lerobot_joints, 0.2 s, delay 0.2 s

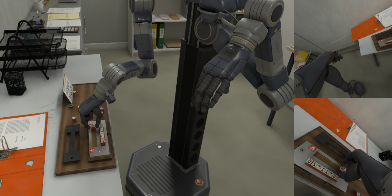R joints -63 25 34 85 -39 -84 49, 468 -3 797, -8 3 -100, 91 -40 -8, 8, tips 15 30 125, 15 62 126, 6 44 66, -10 42 59, -21 41 53. L joints -87 -67 146 114 81 -112 3, 322 430 1111, 0 0 -100, -100 0 0, 96, tips 15 12 123, 21 -106 124, 4 -106 125, -13 -107 122, -28 -104 102. Torso joints 576. Base. Camera 810 773 1461, -53 -66 -54, -79 61 4
{"right_j1.pos": -63.3, "right_j2.pos": 24.7, "right_j3.pos": 34.2, "right_j4.pos": 84.8, "right_j5.pos": -39.2, "right_j6.pos": -84.5, "right_j7.pos": 49.4, "right_grip.pos": 9, "right_thumb_x.pos": 14.9, "right_thumb_y.pos": 29.8, "right_thumb_z.pos": 124.9, "right_index_x.pos": 15.2, "right_index_y.pos": 62.3, "right_index_z.pos": 125.8, "right_middle_x.pos": 6.4, "right_middle_y.pos": 44.1, "right_middle_z.pos": 66.3, "right_ring_x.pos": -9.7, "right_ring_y.pos": 41.8, "right_ring_z.pos": 59.2, "right_little_x.pos": -21.3, "right_little_y.pos": 40.6, "right_little_z.pos": 53.4, "left_j1.pos": -87.3, "left_j2.pos": -66.6, "left_j3.pos": 145.9, "left_j4.pos": 114.1, "left_j5.pos": 80.6, "left_j6.pos": -112.0, "left_j7.pos": 3.1, "left_grip.pos": 100, "left_thumb_x.pos": 15.0, "left_thumb_y.pos": 12.0, "left_thumb_z.pos": 123.1, "left_index_x.pos": 21.1, "left_index_y.pos": -105.7, "left_index_z.pos": 124.2, "left_middle_x.pos": 4.0, "left_middle_y.pos": -106.2, "left_middle_z.pos": 125.3, "left_ring_x.pos": -12.5, "left_ring_y.pos": -106.9, "left_ring_z.pos": 121.5, "left_little_x.pos": -28.1, "left_little_y.pos": -104.4, "left_little_z.pos": 102.2, "t1.pos": 575.7, "forward.pos": 0.0, "left.pos": 0.0, "turn_left.pos": 0.0}

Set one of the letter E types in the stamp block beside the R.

{"right_j1.pos": -63.3, "right_j2.pos": 25.0, "right_j3.pos": 34.1, "right_j4.pos": 85.3, "right_j5.pos": -39.3, "right_j6.pos": -85.1, "right_j7.pos": 49.0, "right_grip.pos": 9, "right_thumb_x.pos": 14.9, "right_thumb_y.pos": 30.8, "right_thumb_z.pos": 124.8, "right_index_x.pos": 14.7, "right_index_y.pos": 62.5, "right_index_z.pos": 125.9, "right_middle_x.pos": 6.5, "right_middle_y.pos": 44.9, "right_middle_z.pos": 71.2, "right_ring_x.pos": -9.7, "right_ring_y.pos": 39.6, "right_ring_z.pos": 64.0, "right_little_x.pos": -21.5, "right_little_y.pos": 40.5, "right_little_z.pos": 56.9, "left_j1.pos": -87.3, "left_j2.pos": -66.5, "left_j3.pos": 145.9, "left_j4.pos": 114.1, "left_j5.pos": 80.6, "left_j6.pos": -112.0, "left_j7.pos": 3.1, "left_grip.pos": 100, "left_thumb_x.pos": 15.0, "left_thumb_y.pos": 12.0, "left_thumb_z.pos": 123.1, "left_index_x.pos": 21.1, "left_index_y.pos": -105.7, "left_index_z.pos": 124.2, "left_middle_x.pos": 4.0, "left_middle_y.pos": -106.2, "left_middle_z.pos": 125.3, "left_ring_x.pos": -12.5, "left_ring_y.pos": -106.9, "left_ring_z.pos": 121.5, "left_little_x.pos": -28.1, "left_little_y.pos": -104.4, "left_little_z.pos": 102.2, "t1.pos": 575.7, "forward.pos": 0.0, "left.pos": 0.0, "turn_left.pos": 0.0}
